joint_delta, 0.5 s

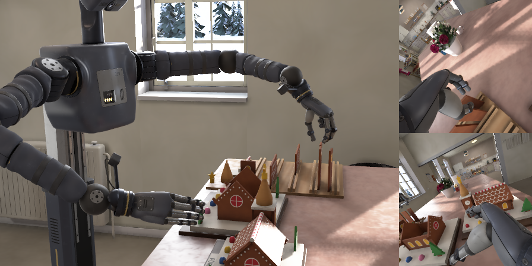R joints 56 70 -92 96 -143 -22 -86, 533 -234 1024, 13 89 -44, 98 -4 20, 96, tips 15 -12 123, 21 106 124, 4 106 125, -13 107 122, -28 104 102. L joints 93 50 -100 75 75 -48 27, 693 340 1099, 2 3 -100, -100 8 -2, 25, tips 15 -27 124, 24 -67 126, 6 -67 125, -10 -40 66, -22 -39 59. Torso joints 822. Base. Camera 1211 -1238 1480, -51 83 -22, 85 52 -2

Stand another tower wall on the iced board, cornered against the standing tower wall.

R500500500500500499500500i500500500r500500500 L469457510371495492554501i500500500m500500500r500499500l500500500 B500500500
